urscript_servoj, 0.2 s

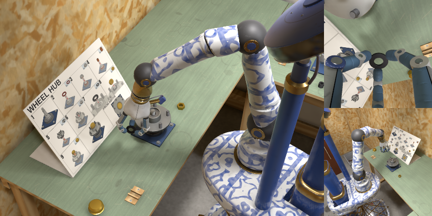R joints -9 10 29 114 -7 45 -87, 412 257 991, 17 14 -98, -62 79 0, 30, tips 0 -22 146, 20 12 146, -21 12 146. Torso joints 493. Base. Camera -353 988 2203, 45 -52 -73, -76 -65 0
servoj([-0.1656, 0.1762, 0.5065, 1.9855, -0.1148, 0.7823, -1.5100])
rq_move(201)
set_thumb([0.000, -0.022, 0.146])
set_index([0.020, 0.012, 0.146])
set_middle([-0.021, 0.012, 0.146])
set_torso([0.493])
set_base([0.000, 0.000, 0.0000])

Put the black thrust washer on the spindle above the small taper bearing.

servoj([-0.0850, 0.1786, 0.4692, 1.9396, -0.0975, 0.9101, -1.6256])
rq_move(228)
set_thumb([0.000, -0.018, 0.145])
set_index([0.015, 0.010, 0.144])
set_middle([-0.016, 0.009, 0.144])
